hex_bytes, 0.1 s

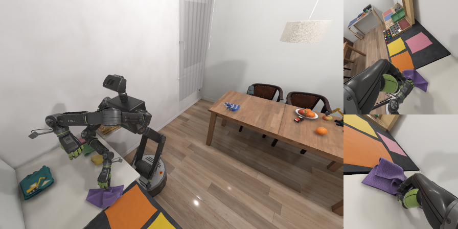R -517 993 484, -2 97 -24, -4 -24 -97, 0, tips 17 45 121, 21 60 125, 4 58 125, -12 55 122, -28 57 110. L -587 600 456, -23 97 -2, -81 -18 56, 0, tips 15 -41 124, 21 -51 126, 4 -50 125, -13 -51 122, -28 -53 109. Base. Camera 1774, -2 58 81, 100 4 0

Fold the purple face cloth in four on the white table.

7F98047DF800800800FFF800800800800800800800800800800800800800800800800800800800800800FFF800800800800800800800800800800800800800800800800800800
